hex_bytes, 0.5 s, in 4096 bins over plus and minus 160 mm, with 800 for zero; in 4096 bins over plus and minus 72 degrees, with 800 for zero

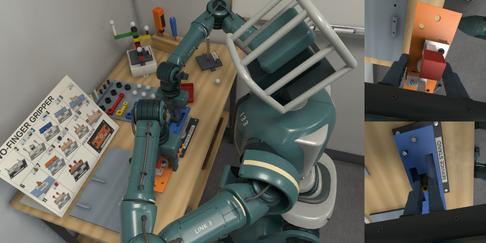R -110 811 744, -1 100 0, 94 1 -35, 11. L -122 683 449, -1 100 0, 94 0 -35, 57. Base. Camera 931, -8 75 66, 99 10 0

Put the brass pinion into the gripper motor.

8017FA86C800800800EEB800800800800800800914800800800
